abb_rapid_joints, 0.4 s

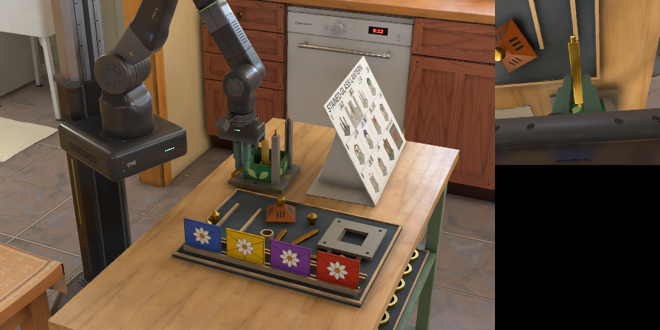R joints -24 39 109 -1 32 94, 437 97 118, 1 -1 -100, -93 -37 0, 11. Torso joints 487. Base. Camera 1669 -991 958, -66 59 -46, 67 74 -1
MoveAbsJ [-24.4,39.1,108.9,-0.9,31.9,93.7], vmax, fine, tool0;
g_MoveTo 11.2;
Set_torso [487.1];
Set_base [0.0,0.0,0.0];

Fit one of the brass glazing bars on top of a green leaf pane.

MoveAbsJ [-38.4,31.4,107.0,-0.2,41.6,105.3], vmax, fine, tool0;
g_MoveTo 0.1;
Set_base [-0.1,0.1,0.0];
